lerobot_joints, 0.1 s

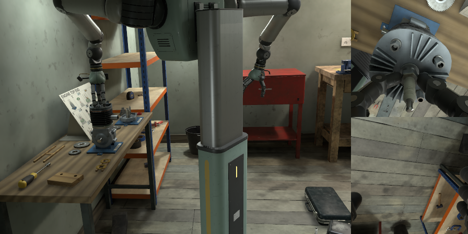R joints 84 137 -120 105 -44 7 6, 95 -635 202, 26 5 -96, 62 76 21, 117, tips 0 -68 145, 23 67 147, 0 67 147, -23 67 147. L joints 103 13 -127 88 -56 13 -53, 554 82 259, 0 0 -100, 78 -63 0, 16, tips 0 17 144, 23 -80 144, 0 -16 146, -23 -82 143. Torso joints 919. Base. Camera -784 1033 596, 64 -72 -27, -76 -65 -5
{"right_j1.pos": 83.7, "right_j2.pos": 136.8, "right_j3.pos": -120.1, "right_j4.pos": 105.0, "right_j5.pos": -44.3, "right_j6.pos": 7.1, "right_j7.pos": 6.2, "right_grip.pos": 93, "right_thumb_x.pos": 0.0, "right_thumb_y.pos": -68.3, "right_thumb_z.pos": 145.1, "right_index_x.pos": 23.0, "right_index_y.pos": 66.6, "right_index_z.pos": 147.1, "right_middle_x.pos": 0.0, "right_middle_y.pos": 66.7, "right_middle_z.pos": 146.7, "right_ring_x.pos": -23.0, "right_ring_y.pos": 67.1, "right_ring_z.pos": 146.8, "left_j1.pos": 103.0, "left_j2.pos": 12.9, "left_j3.pos": -127.1, "left_j4.pos": 88.4, "left_j5.pos": -56.0, "left_j6.pos": 13.4, "left_j7.pos": -53.4, "left_grip.pos": 12, "left_thumb_x.pos": 0.0, "left_thumb_y.pos": 17.4, "left_thumb_z.pos": 144.3, "left_index_x.pos": 23.0, "left_index_y.pos": -80.2, "left_index_z.pos": 143.8, "left_middle_x.pos": 0.0, "left_middle_y.pos": -16.0, "left_middle_z.pos": 145.9, "left_ring_x.pos": -23.0, "left_ring_y.pos": -82.2, "left_ring_z.pos": 143.4, "t1.pos": 919.3, "forward.pos": 0.0, "left.pos": 0.0, "turn_left.pos": 0.0}

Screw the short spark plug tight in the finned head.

{"right_j1.pos": 83.8, "right_j2.pos": 136.7, "right_j3.pos": -120.3, "right_j4.pos": 104.9, "right_j5.pos": -44.2, "right_j6.pos": 7.0, "right_j7.pos": 6.1, "right_grip.pos": 93, "right_thumb_x.pos": 0.0, "right_thumb_y.pos": -69.2, "right_thumb_z.pos": 145.1, "right_index_x.pos": 23.0, "right_index_y.pos": 65.9, "right_index_z.pos": 147.2, "right_middle_x.pos": 0.0, "right_middle_y.pos": 66.5, "right_middle_z.pos": 147.1, "right_ring_x.pos": -23.0, "right_ring_y.pos": 66.2, "right_ring_z.pos": 146.8, "left_j1.pos": 103.3, "left_j2.pos": 12.6, "left_j3.pos": -127.8, "left_j4.pos": 88.5, "left_j5.pos": -55.4, "left_j6.pos": 13.7, "left_j7.pos": -79.5, "left_grip.pos": 1, "left_thumb_x.pos": 0.0, "left_thumb_y.pos": 2.7, "left_thumb_z.pos": 138.4, "left_index_x.pos": 23.0, "left_index_y.pos": -77.2, "left_index_z.pos": 144.8, "left_middle_x.pos": 0.0, "left_middle_y.pos": 5.8, "left_middle_z.pos": 136.2, "left_ring_x.pos": -23.0, "left_ring_y.pos": -79.2, "left_ring_z.pos": 144.4, "t1.pos": 920.3, "forward.pos": -0.1, "left.pos": 0.0, "turn_left.pos": 0.0}
